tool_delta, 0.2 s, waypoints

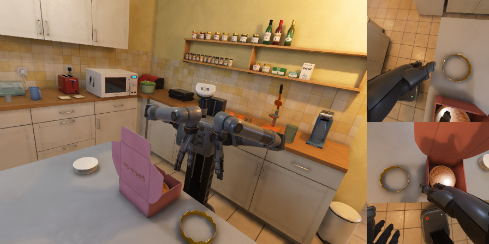R 125 468 798, 65 76 8, -73 65 -20, 45, tips 71 87 86, 33 143 96, 6 154 101, -22 144 98. L 155 466 747, -69 71 -15, -71 -70 -2, 43, tips 70 -87 86, 33 -143 96, 6 -151 105, -22 -142 100. Base. Camera 677, 4 34 94, 99 -13 0

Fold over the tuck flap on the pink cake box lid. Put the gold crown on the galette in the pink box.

R500500500500500500501t500499500i500500500m500499501r499501498 L500500500500500500514t504527517i499510510m500503502r500501500 B500500500
